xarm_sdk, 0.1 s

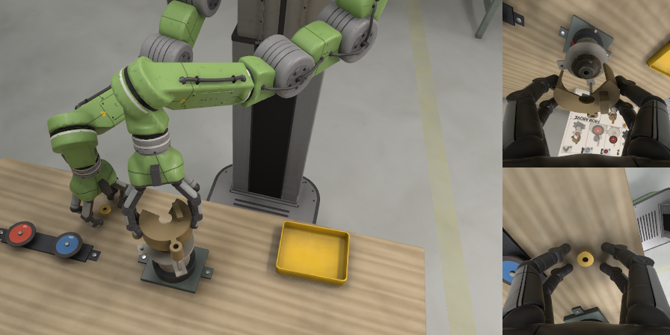R 492 -285 18, 0 0 -100, -91 41 0, 44, tips 18 -30 146, 18 30 147, -18 30 147, -18 -30 147. L 575 -83 184, 34 16 -93, -43 90 0, 80, tips 19 49 147, 18 -48 146, -18 -48 146, -18 49 147. Base. Camera 941 148 859, -61 -13 -78, -25 97 3
right.set_servo_cartesian([491.8, -285.1, 18.2, -179.9, 0.1, -114.2])
right.set_gripper_position(298)
right.move_thumb(18.4, -30.0, 146.4)
right.move_index(18.4, 30.2, 146.9)
right.move_middle(-18.4, 29.7, 146.9)
right.move_ring(-18.4, -30.1, 146.8)
left.set_servo_cartesian([574.7, -82.7, 183.6, -179.8, 21.8, -154.3])
left.set_gripper_position(541)
left.move_thumb(19.1, 48.5, 146.7)
left.move_index(18.4, -47.7, 146.3)
left.move_middle(-18.4, -47.6, 146.5)
left.move_ring(-18.4, 49.2, 146.6)
base.move(0.0, 0.0, 0.0)

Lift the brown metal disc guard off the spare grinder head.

right.set_servo_cartesian([491.9, -285.1, 18.1, -179.9, 0.1, -114.2])
right.move_thumb(18.4, -30.1, 146.4)
right.move_index(18.4, 30.3, 146.8)
right.move_middle(-18.4, 29.8, 146.8)
right.move_ring(-18.4, -29.5, 146.7)
left.set_servo_cartesian([575.4, -78.4, 203.8, -179.4, 22.0, -154.7])
left.set_gripper_position(440)
left.move_thumb(18.5, 16.8, 141.8)
left.move_index(18.4, 2.6, 132.6)
left.move_middle(-18.4, 2.6, 132.7)
left.move_ring(-18.4, -4.0, 131.5)
base.move(-0.1, -0.1, 0.0)
